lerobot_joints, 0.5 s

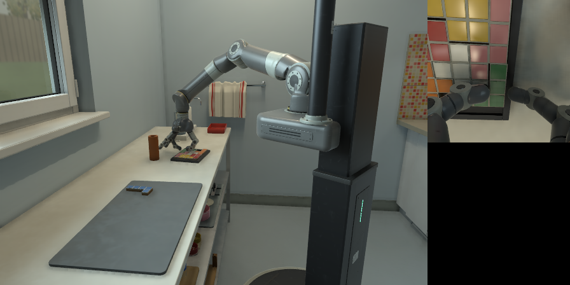R joints 15 71 30 64 -52 61 -28, 759 3 25, 2 0 -100, 87 50 2, 24, tips 0 -25 158, 30 124 157, 0 23 161, -30 117 164. Torso joints 808. Camera -468 965 479, 69 -67 -26, -70 -72 -1
{"j1.pos": 15.4, "j2.pos": 70.5, "j3.pos": 29.5, "j4.pos": 64.3, "j5.pos": -51.9, "j6.pos": 61.3, "j7.pos": -28.0, "grip.pos": 16, "thumb_x.pos": 0.0, "thumb_y.pos": -24.7, "thumb_z.pos": 158.1, "index_x.pos": 30.3, "index_y.pos": 124.4, "index_z.pos": 157.3, "middle_x.pos": 0.0, "middle_y.pos": 22.6, "middle_z.pos": 160.7, "ring_x.pos": -30.3, "ring_y.pos": 116.9, "ring_z.pos": 163.5, "t1.pos": 808.0}

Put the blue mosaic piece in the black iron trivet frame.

{"j1.pos": 17.8, "j2.pos": 62.0, "j3.pos": 31.9, "j4.pos": 71.8, "j5.pos": -51.9, "j6.pos": 61.0, "j7.pos": -24.8, "grip.pos": 19, "thumb_x.pos": 0.0, "thumb_y.pos": -27.7, "thumb_z.pos": 158.1, "index_x.pos": 30.3, "index_y.pos": 124.4, "index_z.pos": 157.5, "middle_x.pos": 0.0, "middle_y.pos": 25.3, "middle_z.pos": 159.8, "ring_x.pos": -30.3, "ring_y.pos": 124.9, "ring_z.pos": 156.6, "t1.pos": 807.0}
